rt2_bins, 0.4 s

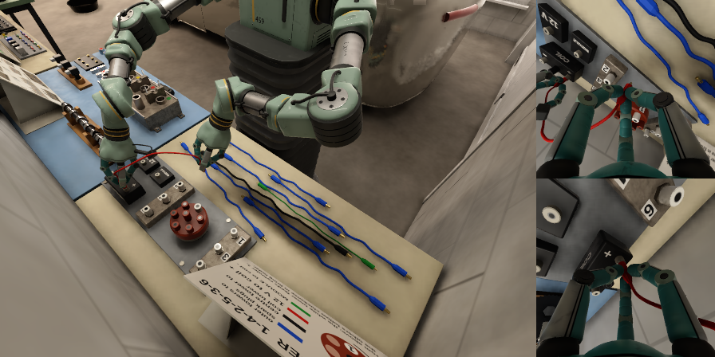R 684 -77 921, 39 5 -92, 91 15 39, 7, tips 0 -12 145, 10 6 146, -10 6 145. L 487 74 950, 41 -18 -89, -82 36 -45, 6, tips 0 8 146, 11 -6 147, -11 -6 146. Base. Camera 733 536 1535, -46 -39 -80, -66 75 2

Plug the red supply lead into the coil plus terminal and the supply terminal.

0 127 128 125 128 129 128 239 128 115 135 147 139 140 109 139 140 128 128 128 128 128 128 237 128 128 128 128 128 128 128 128 128 128 128 128
